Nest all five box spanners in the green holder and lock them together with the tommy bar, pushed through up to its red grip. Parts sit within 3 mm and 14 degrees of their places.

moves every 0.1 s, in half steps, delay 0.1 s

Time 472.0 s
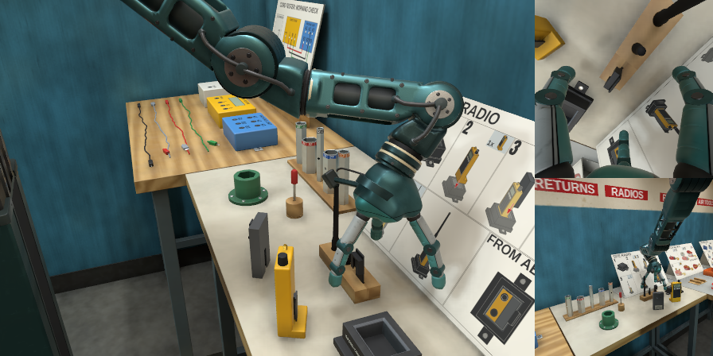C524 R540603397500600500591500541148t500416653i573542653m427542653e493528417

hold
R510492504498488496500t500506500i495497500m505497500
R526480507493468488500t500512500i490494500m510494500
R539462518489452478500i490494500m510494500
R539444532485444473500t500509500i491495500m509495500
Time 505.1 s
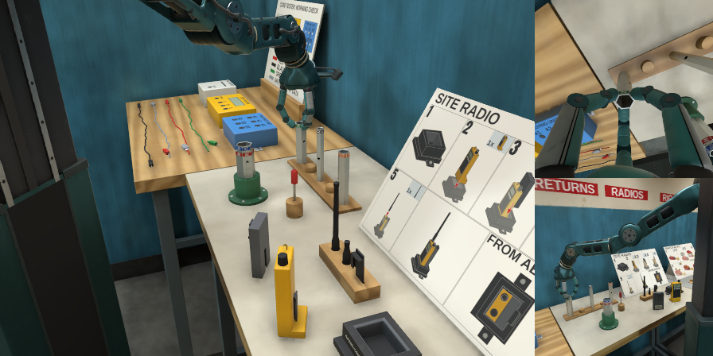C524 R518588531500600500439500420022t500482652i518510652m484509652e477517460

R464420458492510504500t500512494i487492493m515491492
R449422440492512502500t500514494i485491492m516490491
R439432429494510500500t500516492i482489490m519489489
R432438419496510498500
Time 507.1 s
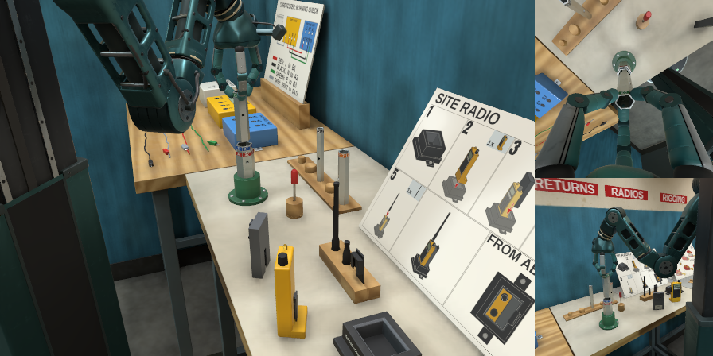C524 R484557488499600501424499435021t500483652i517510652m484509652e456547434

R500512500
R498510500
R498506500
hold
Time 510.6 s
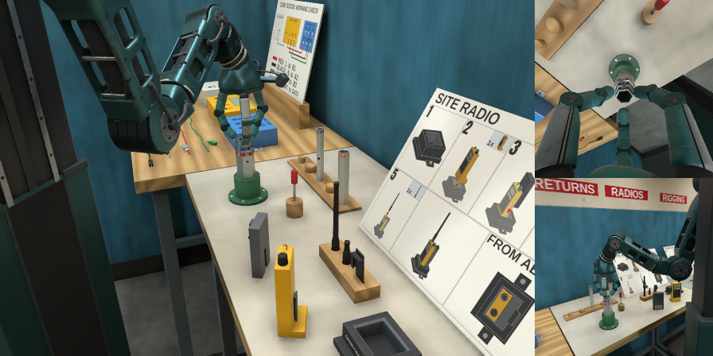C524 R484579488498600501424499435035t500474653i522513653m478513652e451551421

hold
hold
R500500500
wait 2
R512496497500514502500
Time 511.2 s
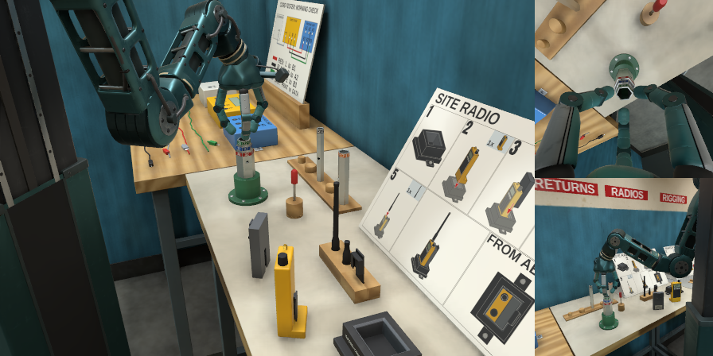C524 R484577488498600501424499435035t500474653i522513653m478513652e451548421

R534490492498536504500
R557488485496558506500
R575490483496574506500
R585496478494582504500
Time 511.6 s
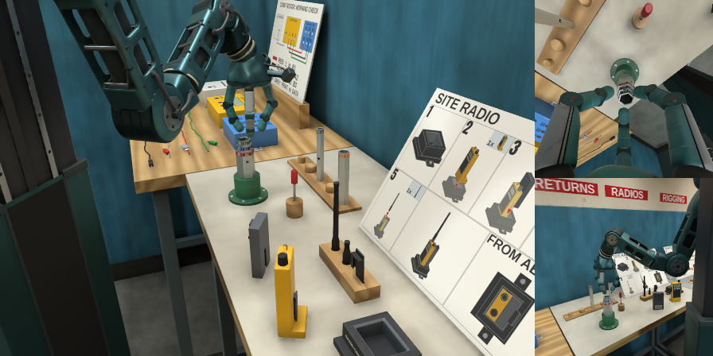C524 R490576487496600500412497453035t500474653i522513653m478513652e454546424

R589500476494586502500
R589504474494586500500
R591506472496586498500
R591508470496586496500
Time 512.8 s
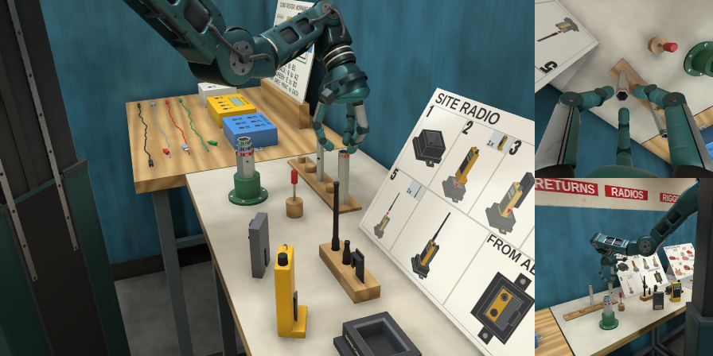C524 R536582471499600500446500584035t500474653i522513653m478513652e482529438

hold
hold
Rt500501500i499500500
R500510502t500506500i495497500m504498500
R500518504
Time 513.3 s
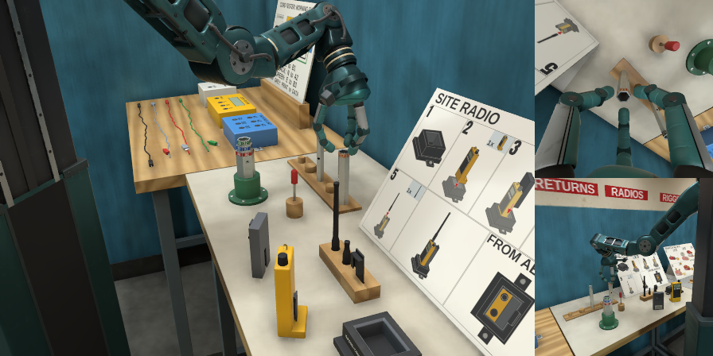C524 R536583471500600500447500585034t500475653i522513653m478513652e482529438

R500520504t500506500i495497500m504498500
R500512502t500506500i495497500m504497500
R500506500t500506500i495497500m504498500
Rt500506500i495497500m504497500
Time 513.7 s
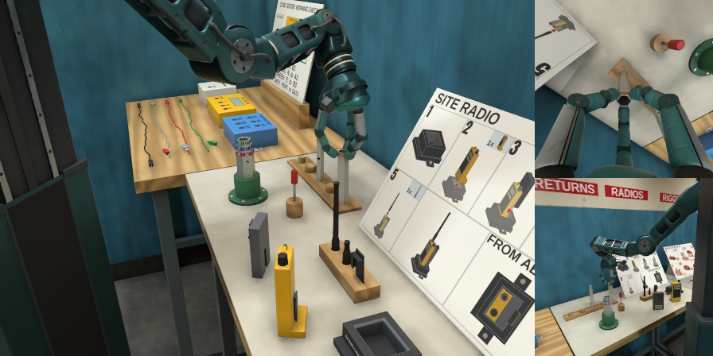C524 R536586472500600500447500585021t500483653i516509653m482510653e482529439

Rt500501500i499499500m502499500
Rt500506496i491495495m508495496
Rt500513493i484491490m515491491
Rt500517490i478488486m521488487
R500496500
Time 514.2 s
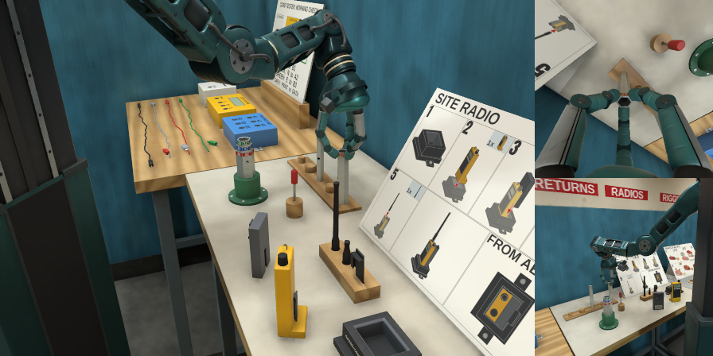C524 R536586472500600500447500585017t500485653i514508653m484509653e482529438

R500470500500498502500m519489488
R494442502500492502500t500515492
R474424511502466506500t500513494i483490490m516490491
R449426520503440512500t500511495i485491491m514492492
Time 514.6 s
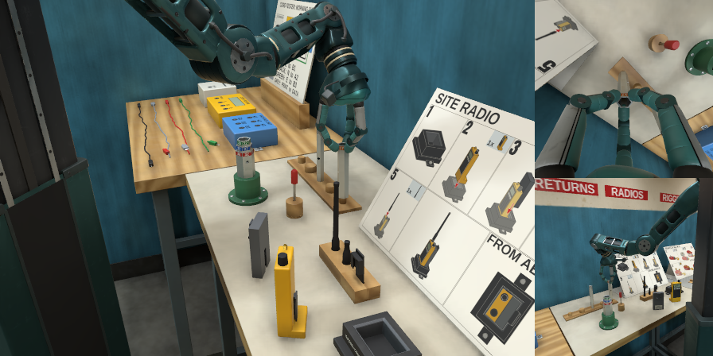C524 R536581472499600500446500584015t500486652i514508652m485509652e482529439

R429428527502422510500t500513494i483490490m516491491
R419432530502416508500t500515492i481489488m518489489
R411436528504414504500t500516492i480488487m519489489
R409438528504414502500
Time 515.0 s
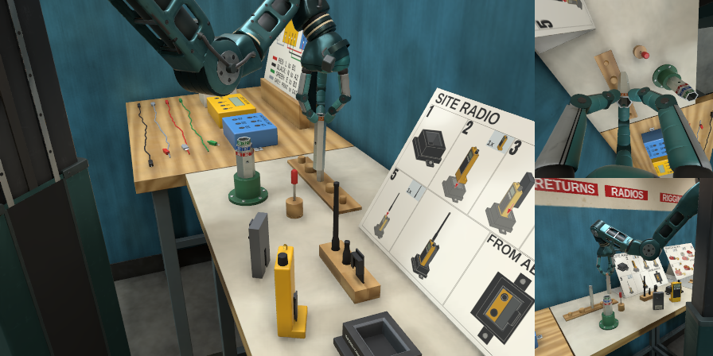C524 R523566477493600500413494548015t500485652i514508652m485509652e474534438

R409444526504414502500
R411448524504414500500
R415456522504414498500
R417464522502416496500
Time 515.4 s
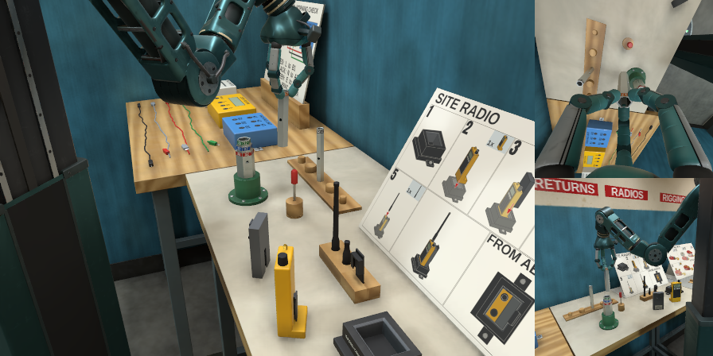C524 R507555482493600499400493497015t500485652i514508652m485509652e466537437

R423474519502422496500
R433482517504432496500
R449492512504450496500
R464502508504466498500
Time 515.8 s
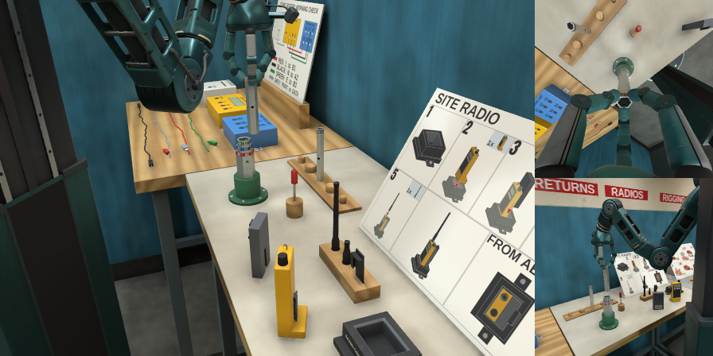C524 R489548487499600498421498439015t500485652i514508652m485509652e459540436

R480506503502482500500
hold
hold
hold
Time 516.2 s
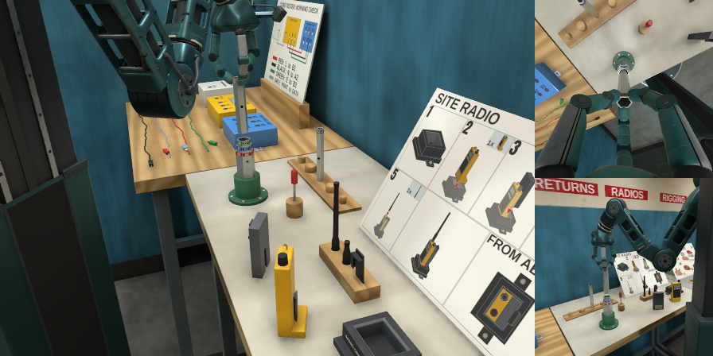C524 R484549488500600500432500426015t500485652i514508652m485509652e457541435

hold
R502508500500502502500
R504518500498502504500
R504520500
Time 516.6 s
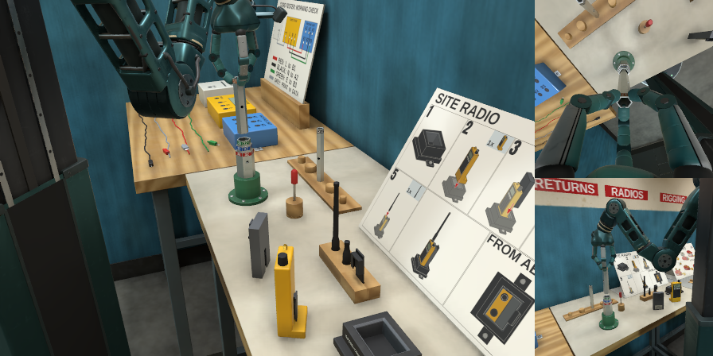C524 R484549488500600500432500427015t500485652i514508652m485509652e457541435

R502516500
R502512500
R500510500
hold
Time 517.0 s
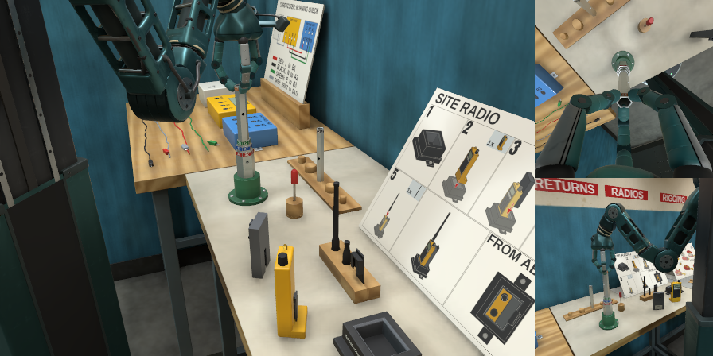C524 R485553488498600499431498427015t500485652i514508652m485509652e457542433

hold
hold
R500526498
R500554498
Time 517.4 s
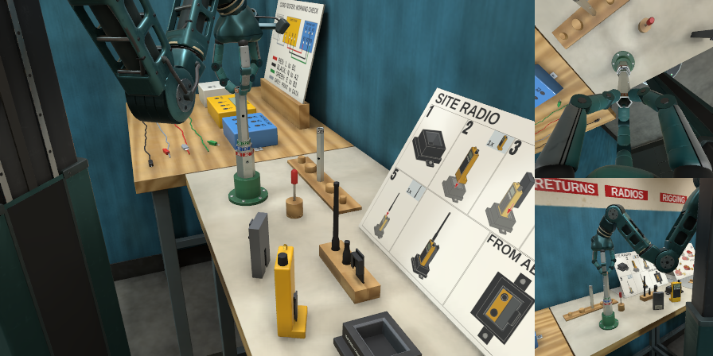C524 R485554488498600499431498427015t500485652i514508652m485509652e456542432

R500574498
R500576500
R500574500
R500568500
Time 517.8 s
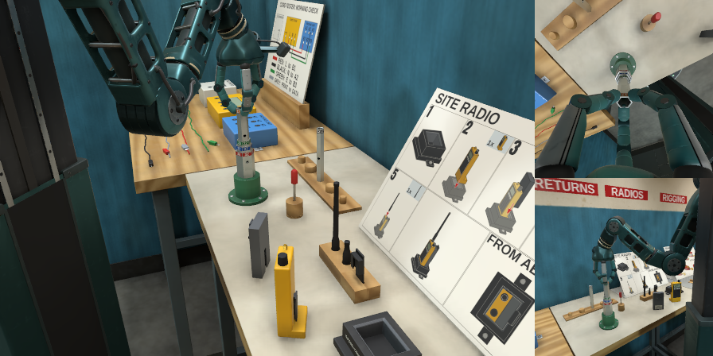C524 R485565488498600498431498427015t500486652i514508652m485509652e454546425

R500554500
R500538498
R500518498
hold
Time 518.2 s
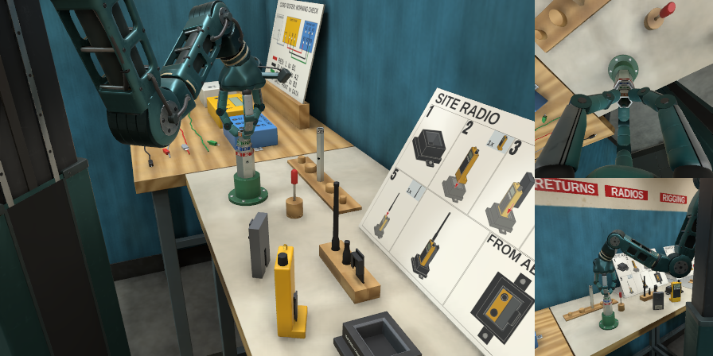C524 R485579488498600499431498427015t500486652i514508652m485509652e452548420

R500500500
hold
Rt500512494i485491491m515491492
Rt500504498i495497497m505497497
Rt500499500i501500500m499500500
Rt500499500
Rt500498500i501501500m499501500
Rt500498500i502501500m498501500
Rt500494500i505503500m496503500
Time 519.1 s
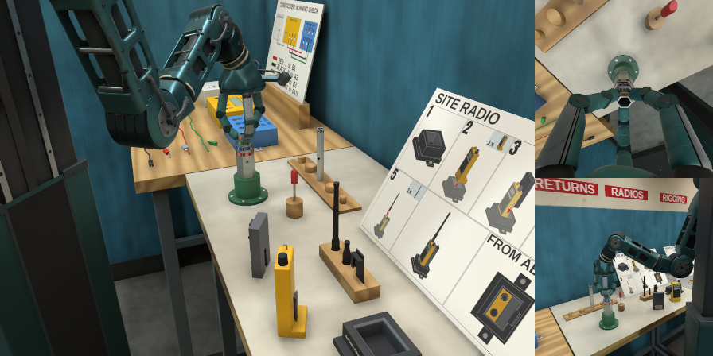C524 R485580488498600499431498427020t500483652i516509653m483510652e451548420

Rm495503500
Ri503502500m497502500
Rt500498500m500500501
R502496502500502500500m501499500
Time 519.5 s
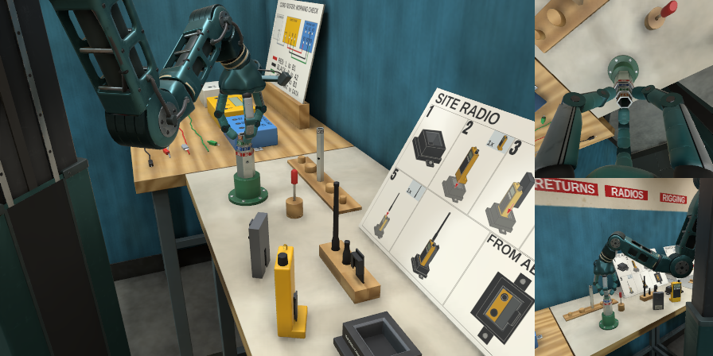C524 R485580488498600499431498427030t500477653i520512653m478512652e451548420

R516480507500512500500
R537464514500526500500
R573468527498548502500
R604484537498568502500
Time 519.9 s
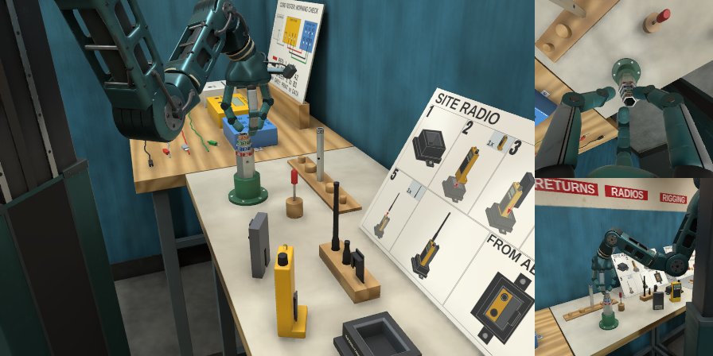C524 R490575490498600499423498436030t500477653i520512653m479512652e453547423

R622498543498576500500
R624506538498572496500
R616510533500562494500
R601512527500552494500
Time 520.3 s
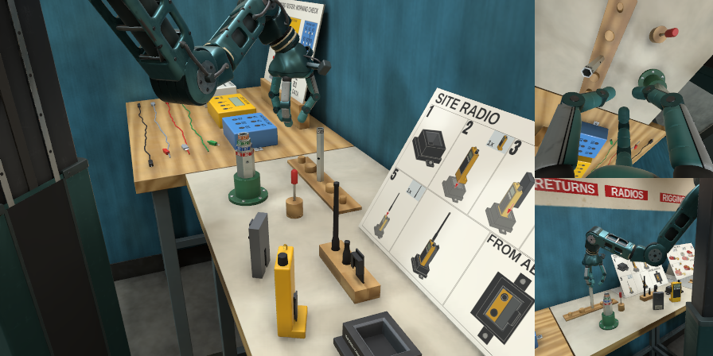C524 R514575498497600499402497482030t500477653i520512653m479512652e465537438

R571520519502536494500
R540524510502522496500
R516520503502510498500
R504506502502504498500
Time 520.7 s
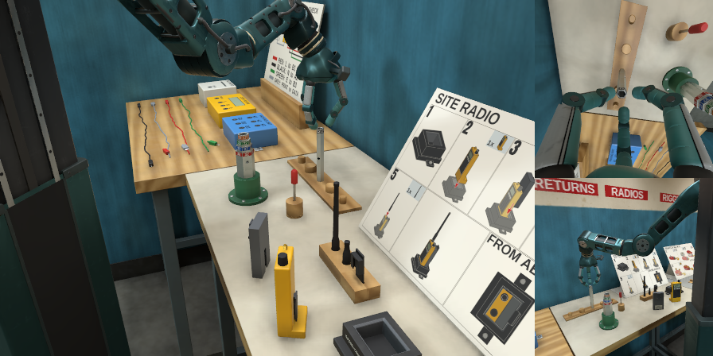C524 R527579501499600499400499505030t500477653i520512653m479512652e474527446

hold
hold
hold
hold
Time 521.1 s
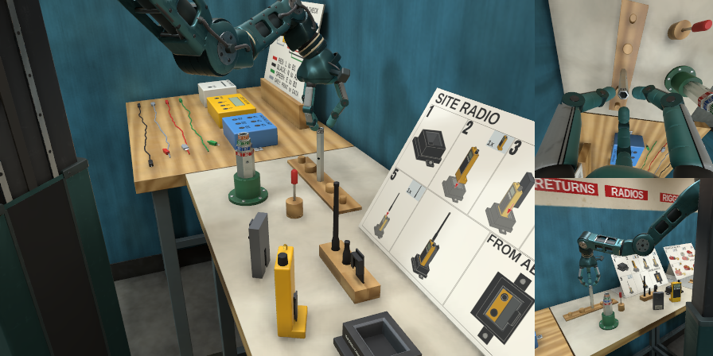C524 R527579501500600500400500506030t500477653i520512653m479512652e474527447

R500512500t500505500i495497500m504498500
R500522498
R498522498t500505500m504498500
R500514500t500505500i495497500m504498500
R500506500t500505500i495497500m504498500
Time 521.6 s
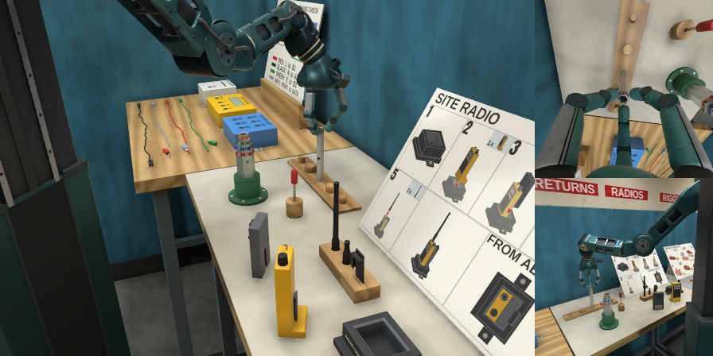C524 R527582501500600500400500506021t500481653i516509653m483510652e474527446

R500502500t500505500i495497500m504498500
Rt500505500i495497500m504497500
Rt500503498i496497497m503498498
Rt500509495i488493492m511494493
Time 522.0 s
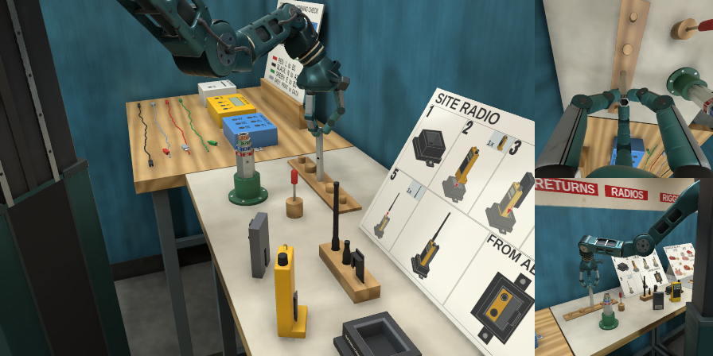C524 R527583501500600500400500506013t500486653i512507654m486508653e474527446

Rt500514492i481489487m518490488
R500496500t500516491i479488486m520488487
R500472500m519489488
R496446498500498500500t500513493i483490489m516491490
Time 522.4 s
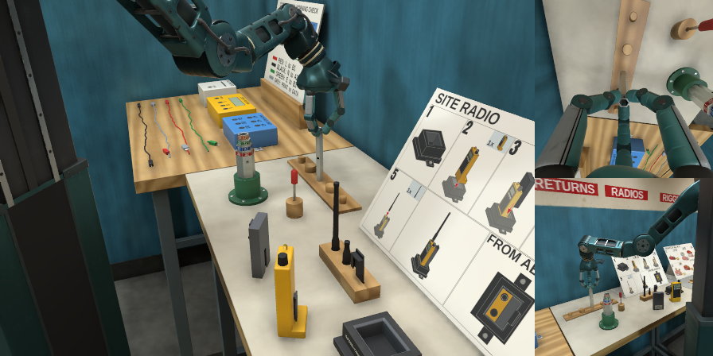C524 R527583501500600500400500506011t500487652i511506652m487508652e474528446

R480424495498490502500t500510495i486492492m513492493
R460414490494480504500t500511495i485491491m514492492
R437412483494468506500t500513493i483490489m516491490
R423416479496462504500t500514492i481489487m518490489
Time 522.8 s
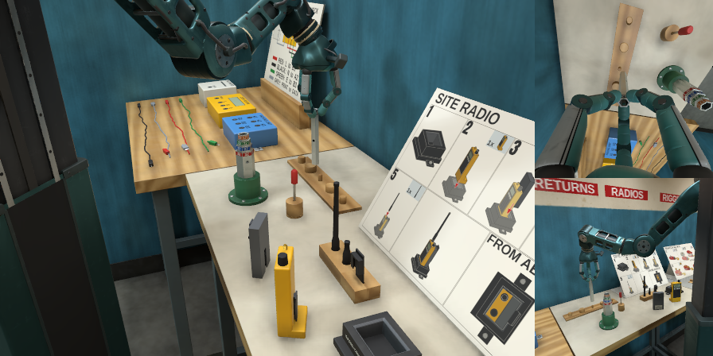C524 R523570500499600499400499499011t500487652i511506652m487508652e473528446

R413422474498456504500t500515492i480488487m519489489
R411424472500452502500
R409430470500448502500m519489488
R407436470500442502500
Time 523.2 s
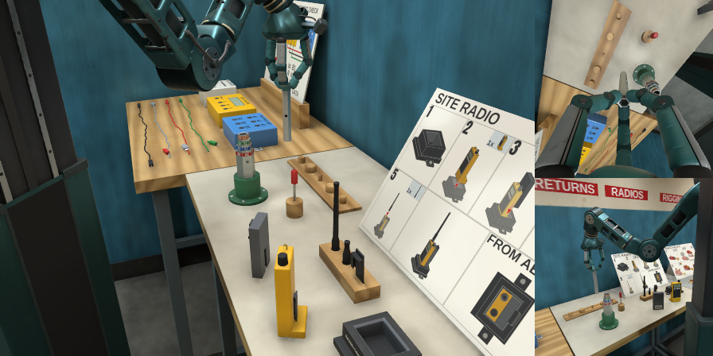C524 R507553496498600498405497470010t500487652i511506652m487507652e466533443

R413452470502440500500
R423468473504446500500
R441488479502458500500
R459500486502472500500
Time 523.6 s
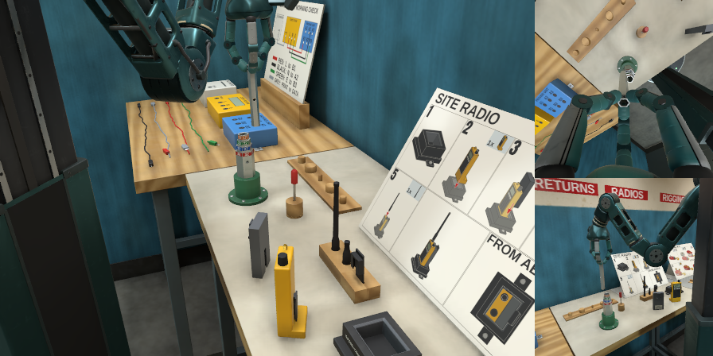C524 R489543490500600499423500436010t500487652i511506652m487507652e460537441

R482504493
R494502496500496502500
R500500500
hold
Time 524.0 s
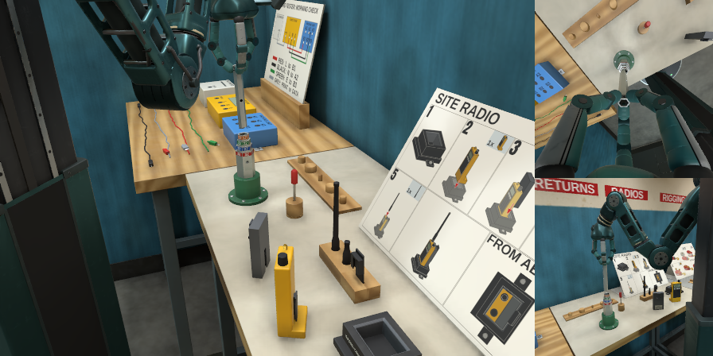C524 R484543488500600500432500427010t500487652i511506652m487507652e458539438

hold
hold
R502510498
R504518498498500502500
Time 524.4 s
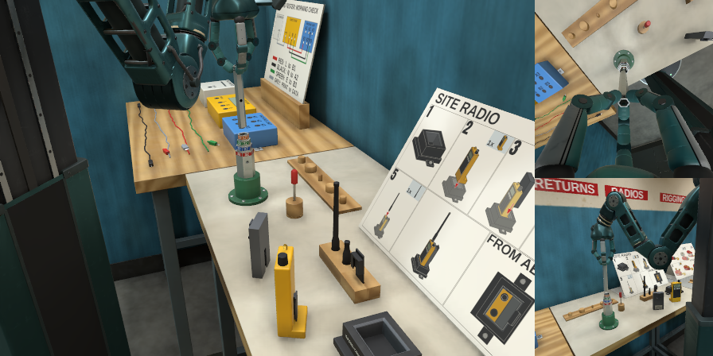C524 R484543488500600500432500427010t500487652i511506652m487507652e458539438

R504520498
R502514500
R500514500
R500512500
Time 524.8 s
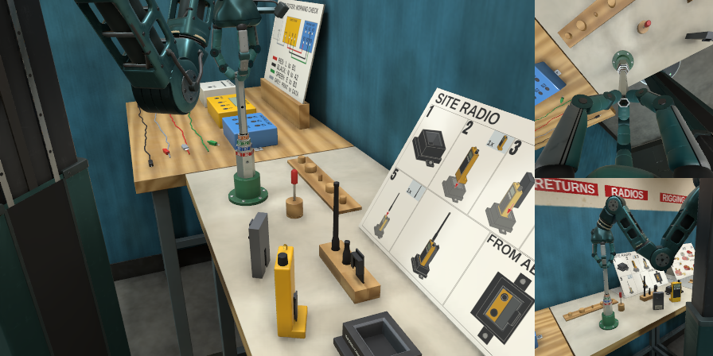C524 R485547488499600499432499427010t500487652i511506652m487507652e458540436

hold
hold
hold
R500530498
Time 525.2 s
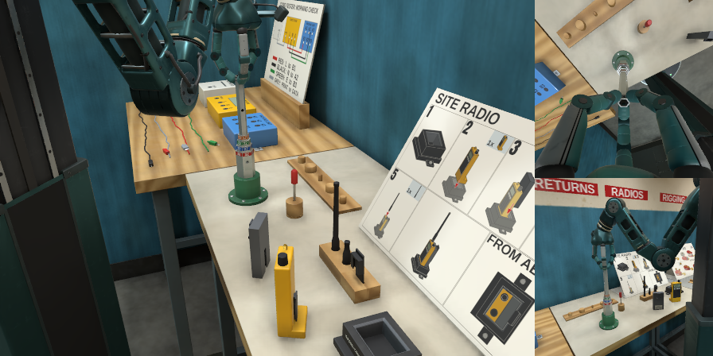C524 R485548488499600499432499427010t500487652i511506652m487507652e458541435

R500560498
R500580498
R500582500
R500582500502500500500
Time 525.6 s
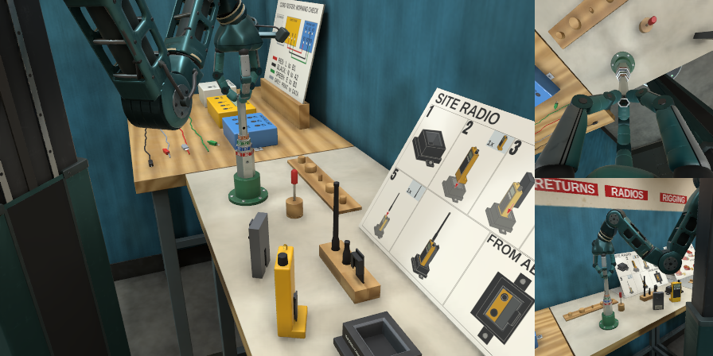C524 R485560488499600499432498427010t500487652i511506652m487507652e455544429

R500576500
R500562498
R500544498
R500522500
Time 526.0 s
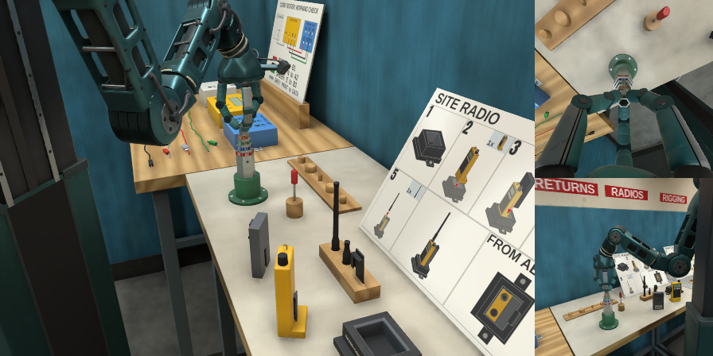C524 R485575488499600499432498426010t500487652i511506652m487507652e452547421

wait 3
Rt500508496i490494494m510494495
Rt500499500i499500500m501500500
Ri501500500m499500500
Rt500499500i501501500m499501500
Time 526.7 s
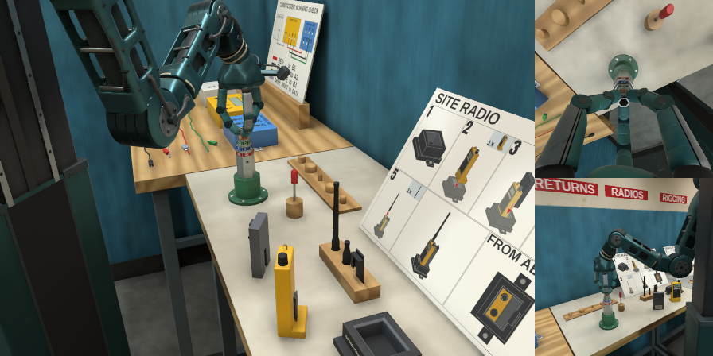C524 R485577488499600500432499426013t500486652i512507653m486508652e452548420

Rt500499499i501501499m499501499
Rt500498499i502501499m498501499
Rt500491500i508505500m492504500
hold
Rm495503501
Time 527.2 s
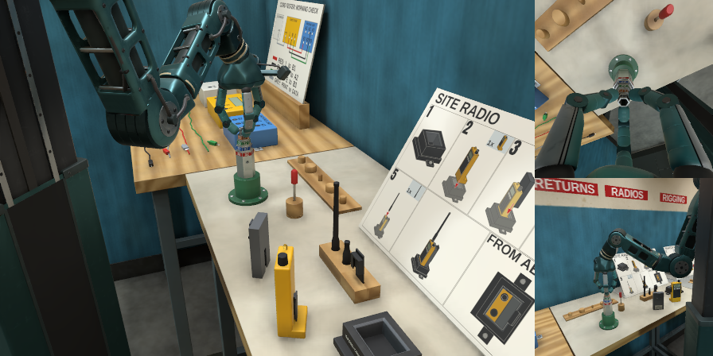C524 R485577488499600500432499426024t500480652i517510652m481511652e452548420

Rm499500500
R504488496500506500500
R510468490500516502500
R523460479502536502500
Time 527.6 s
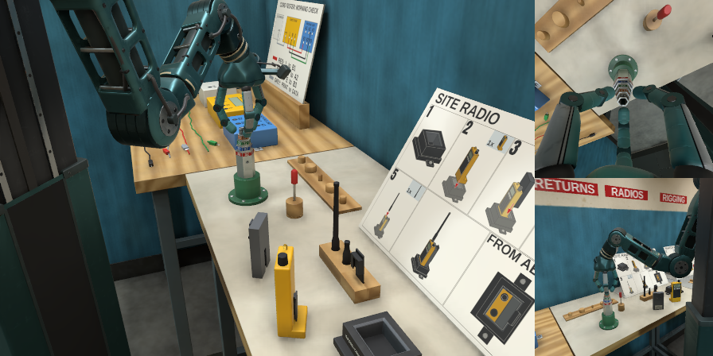C524 R485576488499600500431499427032t500476652i521512653m479512652e452548420

R538474464502560502500
R548496454504578498500
R554514450504584492500
R554534446505580480500
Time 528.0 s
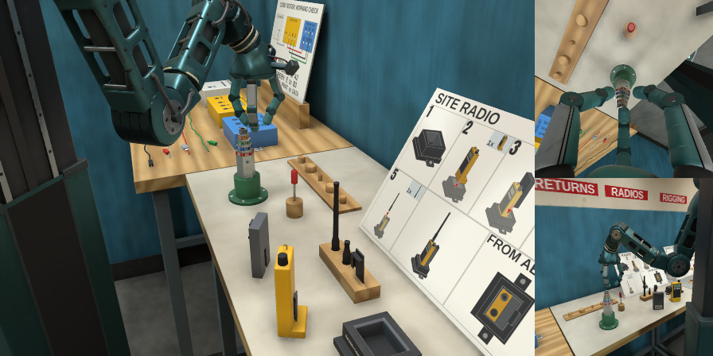C524 R493571480499600503406501465032t500476652i521512653m479512652e453547421

R556550443505576468500
R554560444506564458500
R548562450506548450500
R534558462504528454500
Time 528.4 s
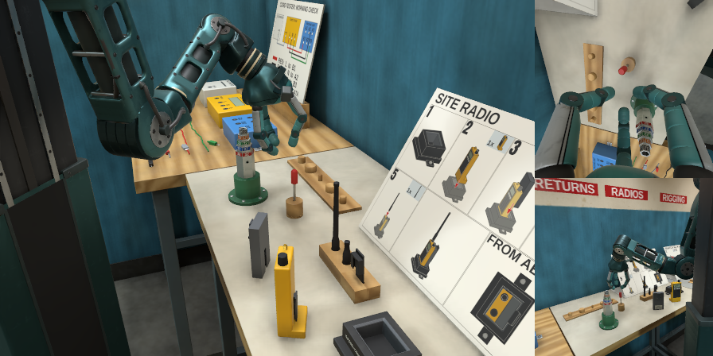C524 R505581469524597503404523514032t500476652i521512653m479512652e450550414

R519552479503512468500
R508538492501502484500
hold
hold
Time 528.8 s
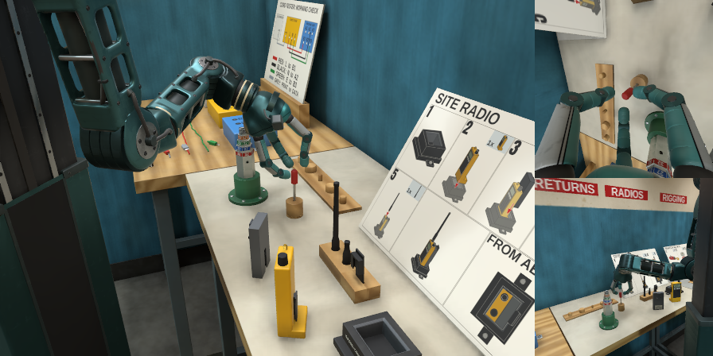C524 R509590465542591501412541523032t500476652i521512653m479512652e446551406

hold
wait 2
R502514500t500504500i495497500m504498500
R504526500500502500500
R502526500t500504500
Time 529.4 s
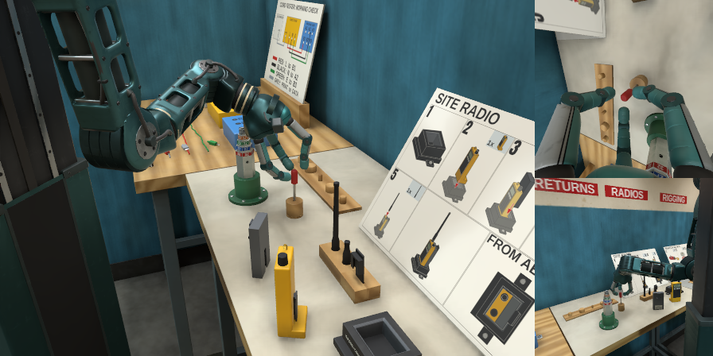C524 R509592465542591501412541522028t500477652i519511653m480511652e446551406

R500518500t500504500i495497499m504498500
Rt500504500i495497499m504498500
Rt500504500i495497500m504498500
Rt500504500m504498500
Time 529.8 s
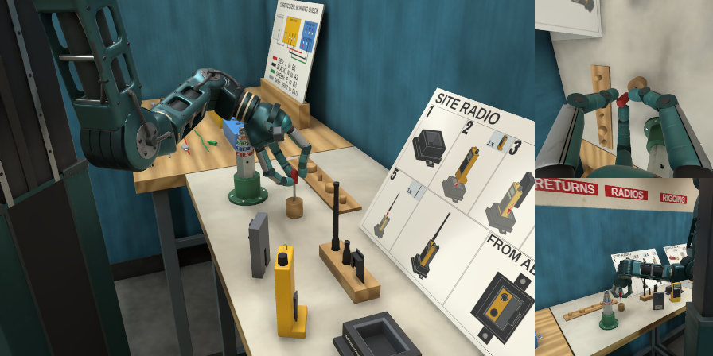C524 R510595465543590501412541523017t500483652i514508652m485509652e446551406

Rt500504500i496498500m504498500
Rt500504500i498499500m504498500
Rt500505498i493496496m507496496
Rt500510494i485492491m514492491
Rt500515491i479488486m520489486
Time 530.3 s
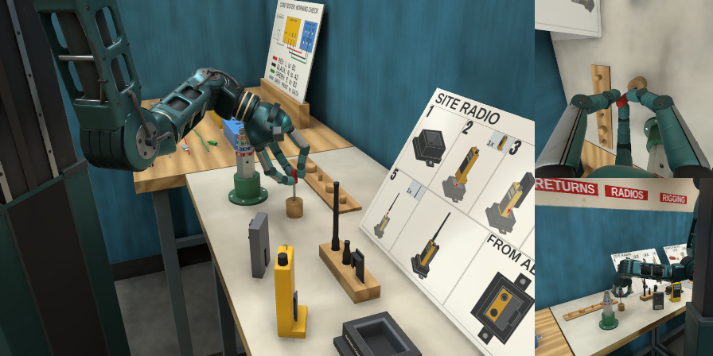C524 R509595465542591501412541523012t500485653i511507653m487508653e446551406

R500496500i481489487
R502470500m519489488
R502446500502500502500
R500442500510508508500
